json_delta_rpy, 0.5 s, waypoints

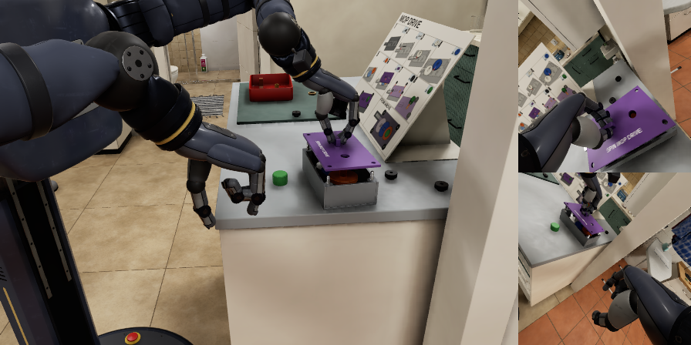R 452 -107 1006, 0 0 -100, 69 72 0, 27, tips 15 17 124, 15 75 125, 6 43 74, -10 41 66, -21 39 59. L 515 243 980, 0 1 -100, -89 -47 -1, 4, tips 15 -37 124, 25 -56 125, 7 -56 126, -10 -42 56, -22 -41 51. Base. Camera 656 -509 1286, -34 83 -45, 93 36 -4

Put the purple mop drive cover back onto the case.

{"right": {"position": {"x": 0.1, "y": 0.0, "z": 0.0}, "rotation": {"roll": -0.2, "pitch": 0.3, "yaw": 0.2}, "grip": 0.29, "thumb": {"thumb_x": 0.8, "thumb_y": -0.5, "thumb_z": 0.0}, "index": {"index_x": 0.0, "index_y": -0.2, "index_z": 0.0}, "middle": {"middle_x": 0.0, "middle_y": 0.3, "middle_z": -0.2}, "little": {"little_x": 0.6, "little_y": -0.6, "little_z": -1.5}}, "left": {"position": {"x": 0.0, "y": 0.0, "z": -12.0}, "rotation": {"roll": -0.6, "pitch": 0.3, "yaw": 0.0}, "grip": 0.00, "thumb": {"thumb_x": 2.6, "thumb_y": -28.0, "thumb_z": -12.5}, "index": {"index_x": -3.3, "index_y": 13.2, "index_z": -5.7}, "middle": {"middle_x": -1.3, "middle_y": 14.3, "middle_z": -7.2}, "ring": {"ring_x": -0.1, "ring_y": -0.2, "ring_z": -0.1}, "little": {"little_x": 0.7, "little_y": 0.8, "little_z": 0.6}}}
